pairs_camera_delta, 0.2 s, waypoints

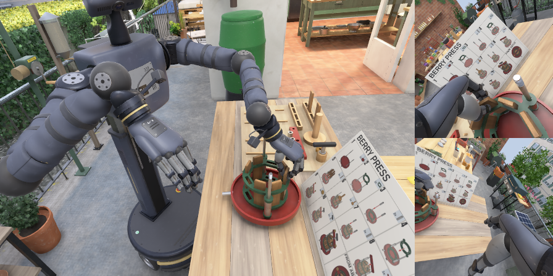R -69 70 521, 10 80 59, 81 28 -51, 96, tips 15 -12 123, 21 106 124, 4 106 125, -13 107 122, -28 104 102. L 257 114 767, 10 80 60, -89 -20 42, 5, tips 15 -36 124, 23 -55 126, 6 -56 125, -10 -42 56, -22 -41 51. Base. Camera 745, -10 -80 -59

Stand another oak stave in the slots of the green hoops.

R: position x=+0 y=+0 z=+0 thumb thumb_x=+0 thumb_y=+0 thumb_z=+0 | L: position x=+1 y=+4 z=+3 rotation rx=-0.1 ry=+0.0 rz=+0.0 grip=-5 thumb thumb_x=+2 thumb_y=-16 thumb_z=-6 index index_x=-2 index_y=+9 index_z=-3 middle middle_x=+0 middle_y=+7 middle_z=-3 ring ring_x=+0 ring_y=+0 ring_z=+0 little little_x=+1 little_y=+1 little_z=+1 | base forward=+0 left=+0 turn_left=+0.0
